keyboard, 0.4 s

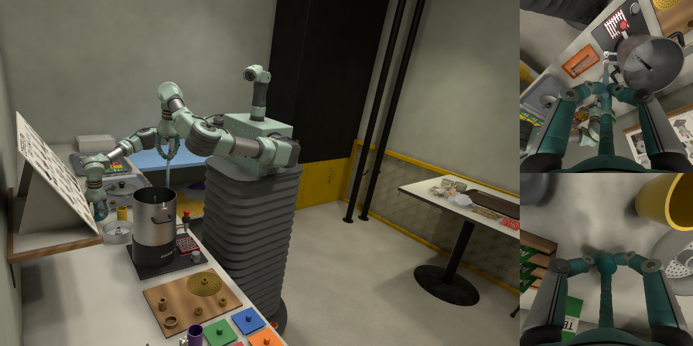R -640 771 1262, 0 100 0, 51 0 -86, 22, tips 0 -18 146, 17 10 146, -17 9 145. L -308 419 1186, -1 100 1, 47 1 -88, 6, tips 0 9 146, 10 -6 146, -10 -6 146. Base. Camera 1573, 4 35 94, 99 -12 0

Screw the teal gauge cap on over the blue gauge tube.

R> r2 x15 L> x6
